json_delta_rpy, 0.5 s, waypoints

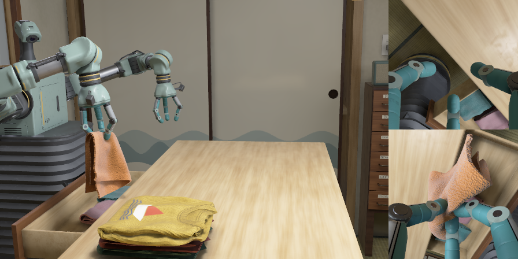R 468 -406 1010, 14 0 -99, -97 21 -13, 7, tips 0 -16 144, 6 5 142, -10 4 142. L 508 222 949, 9 -1 -100, 98 -17 9, 52, tips 0 34 146, 29 -17 147, -29 -17 147. Base. Camera 980 -1644 1290, -19 96 -20, 98 19 -3

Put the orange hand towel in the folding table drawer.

{"right": {"position": {"x": -34.9, "y": -14.7, "z": -3.9}, "rotation": {"roll": -2.2, "pitch": 1.0, "yaw": 16.1}, "grip": 0.00, "thumb": {"thumb_x": 0.0, "thumb_y": 17.9, "thumb_z": -10.0}, "index": {"index_x": -17.2, "index_y": -11.7, "index_z": -13.7}, "middle": {"middle_x": 19.9, "middle_y": -9.8, "middle_z": -13.5}}, "left": {"position": {"x": -0.1, "y": -0.1, "z": 0.0}, "grip": 0.37, "thumb": {"thumb_x": 0.0, "thumb_y": 0.3, "thumb_z": 0.4}, "index": {"index_x": 0.0, "index_y": -0.1, "index_z": -0.1}, "middle": {"middle_x": 0.0, "middle_y": -0.5, "middle_z": 0.2}}, "base": {"forward": -0.2, "left": -0.1, "turn_left": 0.0}}
